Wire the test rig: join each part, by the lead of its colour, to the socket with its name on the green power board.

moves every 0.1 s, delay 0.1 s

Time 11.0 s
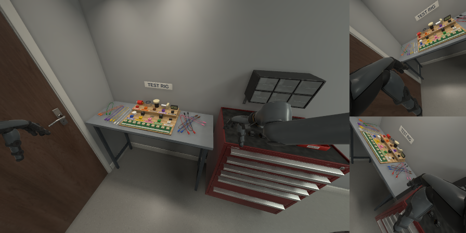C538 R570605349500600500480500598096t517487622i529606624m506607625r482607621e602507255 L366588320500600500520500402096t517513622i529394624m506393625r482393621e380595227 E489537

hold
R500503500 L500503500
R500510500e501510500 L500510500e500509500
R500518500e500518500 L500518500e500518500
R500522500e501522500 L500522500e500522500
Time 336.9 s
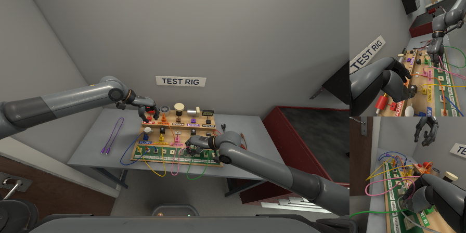C550 R519649315470595489424484563000t517540623i524552624m506559626r486543556e617590247 L469611342511598482414500448025t517474623i525432624m506432625r487460566e381554275 E500549

Rt500486501i501515501m500509499r500500507 L468502514500504497500t500499500i500501500m500501500
R500494501t500485501i502516501m500509499r500499507 L459503516500506496500t501491498i500505499m500505499r500500498
R501490501t500490501i501512501m500506500r500499506 L452503516501508496500t500499500i500502500m500502500r500500501
R503483503t500497500i501509501m500502500 L449504514502508496500t501494499i500502500m500503499r500500499
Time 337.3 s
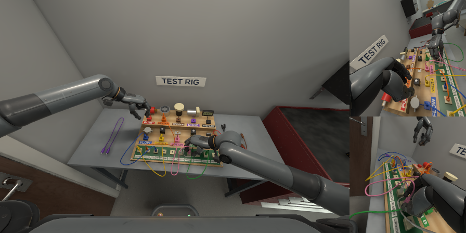C550 R519648316470595489424483563021t517528624i525565624m506567624r487542565e617590247 L456612347514597481411504454018t517470623i525435624m506436624r487460566e380555272 E500549

R504475505i501506501r500499502 L449506510502509497500t500504501i500499501m500499501r500500501
R506468506m500499500r500500499 L450511505503510498500t500498500i500501500m500502500e499505497
R507464506i500501500r500500498 L453517499504511498500t499504501i500499500m500498501e499505497
R506461506i500497500 L456524493504512499500e499508496
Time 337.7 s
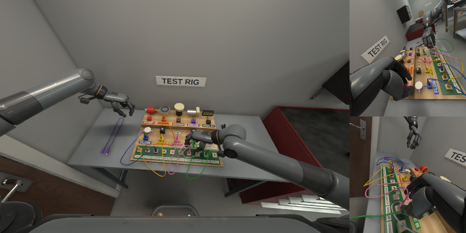C550 R521638318470595489424484563030t517525624i526573625m506569624r487540568e620583249 L434615351517597483406511467015t517468623i525436624m506437624r487460566e380558270 E500549

R504461506i500495499 L461530488504513501500e499510495
R503464512498500500500i500496500 L466533481505513502500e497507492
R502472519496499501500i500497500 L470533476505513503500
R500479532495498501500i500499500 L472532470506513505500
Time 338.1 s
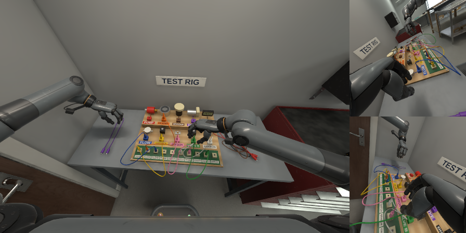C550 R523621321470595488424484564027t517525624i526570624m506568624r487540567e623574252 L416627346515598487402513485018t517470623i525436624m506436625r487460566e379561268 E500549

R498486542493497501500 L475528467507511506500
R496486548492497501500 L478522467506509506500
R495482547494498501500 L483516470506507505500
R494475541496500499500 L488510477505504504500
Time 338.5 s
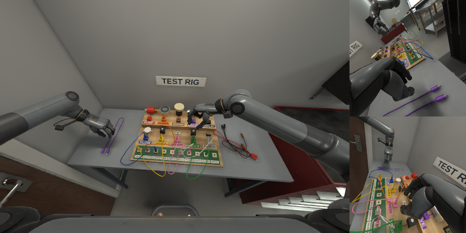C550 R523614335469593479422489562027t517525624i525568625m506568624r487540567e616577267 L406639334506600494400506501019t517471623i525436624m506436625r487460566e375560259 E500549

R495468533498502497500 L493505484503502503500
R495459522499504496500 L497502492
R495454512500505496500 L500500498500501501500
R495453503501505496500 L500500500
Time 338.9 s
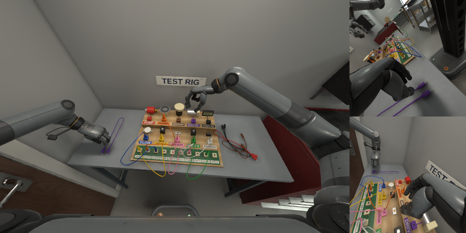C550 R520599352472592473423495564027t517525624i525568625m506568624r487540567e608574281 L401643326500600500400500508019t517471623i525436624m506436625r487460566e373556253 E500549

R496457497501504496500
R497467494500503497500
R498479495500502498500
R500490498
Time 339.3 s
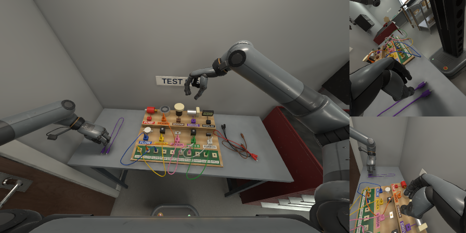C550 R519581352475594476427499569027t517525624i525568625m506568624r487540567e607566286 L401643326500600500400500508019t517471623i525436624m506436625r487460566e373556253 E500549

hold
R500500500500500500500
hold
L500500499
